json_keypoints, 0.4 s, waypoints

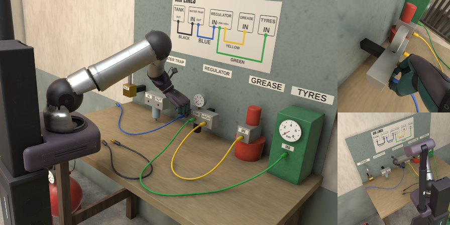R 645 45 117, 30 7 -95, 24 -97 0, 3, tips 12 35 124, 15 61 126, 7 45 63, -10 43 56, -22 42 51. Base. Camera -359 -1001 684, 61 70 -36, 77 -64 6
{"arm": {"points": [608.6, 36.6, 230.9, 641.9, 56.3, 116.8, 647.3, 34.3, 116.8], "thumb": [11.9, 35.1, 123.8], "index": [15.3, 61.0, 126.2], "middle": [6.6, 44.7, 62.6], "ring": [-10.0, 43.4, 55.7], "little": [-22.0, 42.0, 51.0]}, "base": [0.0, 0.0, 0.000]}

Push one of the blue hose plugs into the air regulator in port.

{"arm": {"points": [605.2, 35.4, 230.7, 639.3, 54.7, 116.8, 644.2, 35.4, 116.8], "thumb": [18.6, 64.9, 110.9], "index": [21.6, 27.8, 110.7], "middle": [6.6, 44.8, 62.9], "ring": [-10.4, 43.0, 55.6], "little": [-21.7, 42.0, 51.1]}, "base": [-0.4, -0.1, 0.000]}
